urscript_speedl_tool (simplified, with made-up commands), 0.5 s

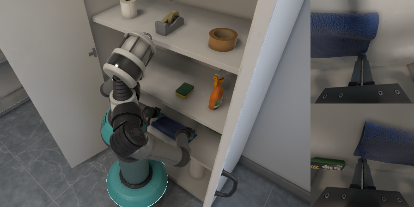R 190 1139 899, 39 66 64, -86 1 51, 3. L 5 1140 1057, 41 73 55, -81 2 58, 3. Camera 1170, -3 70 72, 100 4 0

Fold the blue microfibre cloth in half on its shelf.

right: speedl(in_tool([-0.032, 0.004, -0.058, 0.01, -0.07, 0.00]), a=5)
right: rq_move(237)
left: speedl(in_tool([-0.025, 0.001, -0.064, -0.01, -0.08, 0.01]), a=5)
left: rq_move(237)
